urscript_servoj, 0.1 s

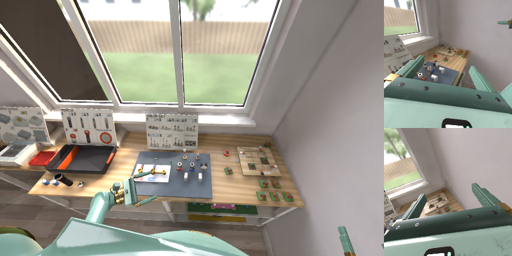R joints -38 68 -36 90 -66 -86 10, 237 -530 380, 98 -20 -7, -20 -98 -3, 110. L joints -7 9 25 60 133 -103 80, 313 254 287, 55 -83 -9, -83 -53 -18, 110. Torso joints 688. Camera 90 14 948, 69 12 -71, 18 -98 0
servoj([-0.6661, 1.1888, -0.6357, 1.5686, -1.1554, -1.4981, 0.1791]) # right
rq_move(0) # right
servoj([-0.1297, 0.1607, 0.4283, 1.0489, 2.3163, -1.7971, 1.3910]) # left
rq_move(0) # left
set_torso([0.688])

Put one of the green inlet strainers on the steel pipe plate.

servoj([-0.0938, 0.1815, 0.3309, 1.0558, 2.2599, -1.7460, 1.2841]) # left
